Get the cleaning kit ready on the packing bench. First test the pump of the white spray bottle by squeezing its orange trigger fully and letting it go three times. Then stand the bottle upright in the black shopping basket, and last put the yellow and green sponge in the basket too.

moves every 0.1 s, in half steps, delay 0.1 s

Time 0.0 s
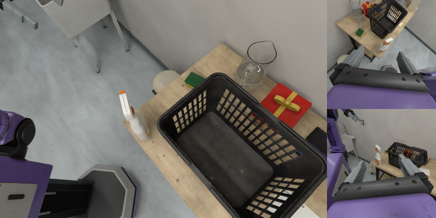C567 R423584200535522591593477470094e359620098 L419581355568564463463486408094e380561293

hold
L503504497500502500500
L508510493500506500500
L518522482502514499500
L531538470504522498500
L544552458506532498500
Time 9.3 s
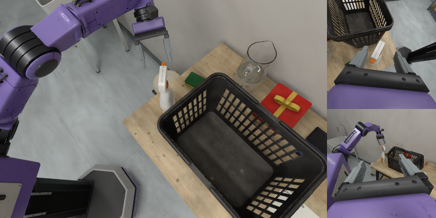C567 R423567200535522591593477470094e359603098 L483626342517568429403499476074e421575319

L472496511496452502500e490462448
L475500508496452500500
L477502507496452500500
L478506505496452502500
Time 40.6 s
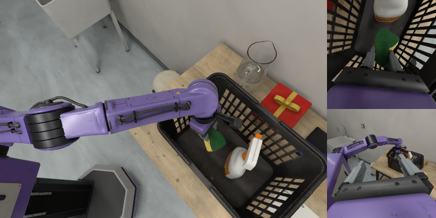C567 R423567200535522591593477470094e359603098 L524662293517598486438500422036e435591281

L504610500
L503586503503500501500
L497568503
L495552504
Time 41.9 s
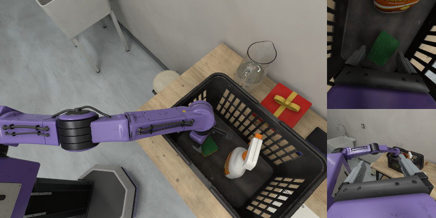C567 R423567200535522591593477470094e359603098 L524690294515598488438500422086e439606284

L498474501
L498448501
L496428502e490458487
L496408500
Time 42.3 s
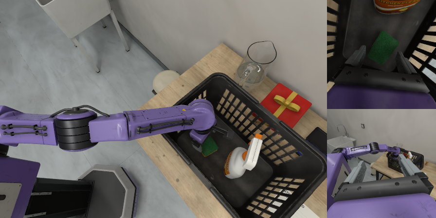C567 R423567200535522591593477470094e359603098 L524686294515598488438500422086e438604283

L496394500
L494380500499500498500
L491372499496498495500
L487366499491496489500
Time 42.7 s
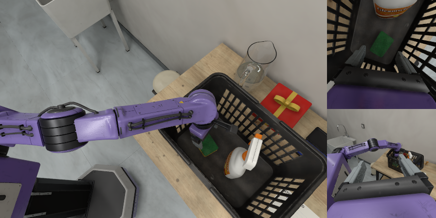C567 R423567200535522591593477470094e359603098 L523670294515598488438500422086e436594281

L481366497486494482500e452404483
L476370499483492474500
L474378500478490468500
L471390499475488465500
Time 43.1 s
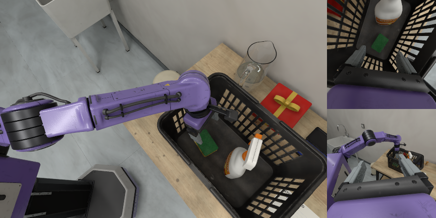C567 R423567200535522591593477470094e359603098 L521648294525595482440501420086e428578279

L472402501475488465500
L472414501476488467500e432430498
L477426501479490470500
L483444500484492476500
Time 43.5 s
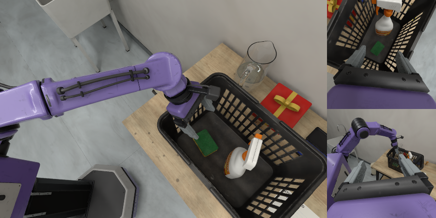C567 R423567200535522591593477470094e359603098 L516630293545585472446501416086e416564278

L489462500489496485500
L494480500494498491500
hold
hold
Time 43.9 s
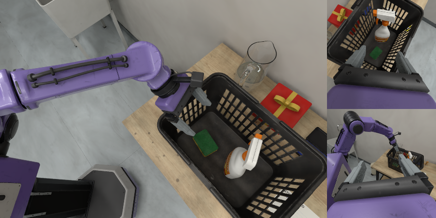C567 R423567200535522591593477470094e359603098 L513623294555577468449500414086e410558278

hold
hold
hold
hold
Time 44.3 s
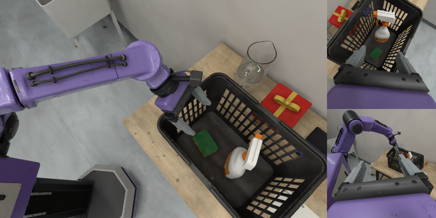C567 R423567200535522591593477470094e359603098 L513622294556576468449501414086e409558278

hold
hold
hold
hold
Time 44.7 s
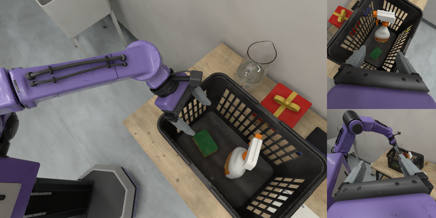C567 R423567200535522591593477470094e359603098 L513622294556577468449500414086e409558278

done
